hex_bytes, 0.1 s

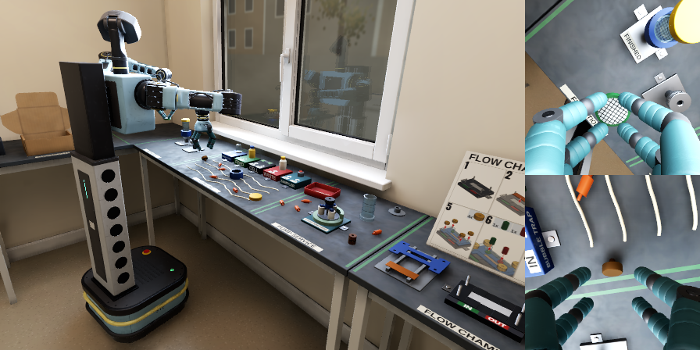R -285 428 1553, 0 100 0, -85 0 -52, 44, tips 19 -30 131, 19 30 131, -19 30 131, -19 -29 131. L -528 319 1778, 0 100 0, 99 0 11, 10, tips 19 13 130, 19 -13 130, -19 -12 130, -19 13 130. Base. Camera 505, 1 35 94, 100 -3 0

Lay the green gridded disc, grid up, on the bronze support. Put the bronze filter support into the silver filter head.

7F48028188009147F39CF800800800800800800800800800800800800800800800800800800FFF800800800800800800800800800800800800800800800
